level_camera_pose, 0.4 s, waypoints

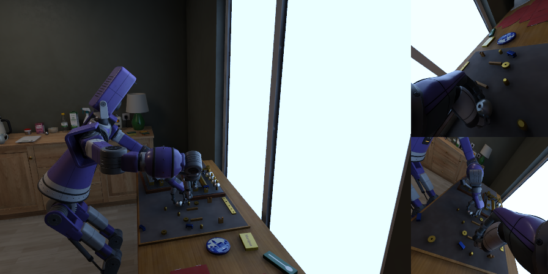R -72 544 1008, -1 100 0, -8 0 100, 0, tips 15 42 124, 24 51 125, 6 50 125, -10 41 61. L -133 709 1243, 3 100 -1, -96 3 27, 34, tips 15 -13 124, 24 -62 125, 6 -62 126, -10 -42 56. Base. Camera 748, 0 27 96, 100 0 0
R482636502499600500492500600000t500500500i500500500m500500500r500500500 L467677561503600499404503527034t500500500i500500500m500500500r500500500 B500500500

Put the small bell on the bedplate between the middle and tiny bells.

Rt500502499i499498500m500499500r500500499 L463667572503600499404504527020t501483498i499507498m499508496r500501500
